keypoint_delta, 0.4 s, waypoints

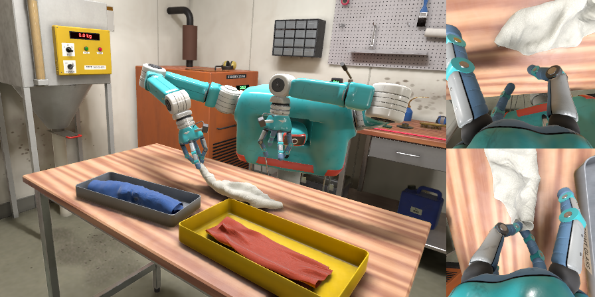R -64 358 1048, 37 92 -13, -93 36 -5, 0, tips 0 -4 122, 75 0 122, 0 6 123, -76 0 122. L 175 298 980, -5 100 -6, -100 -5 -2, 35, tips 0 24 123, 96 0 109, 0 -24 123, -96 0 108. Base. Camera 450, 1 28 96, 100 -4 0

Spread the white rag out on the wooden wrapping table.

R500500500t500522483i500500500m500467471r500500500 L488565432507503532511499495t500501500i500500500m500498500r499500500 B500500500
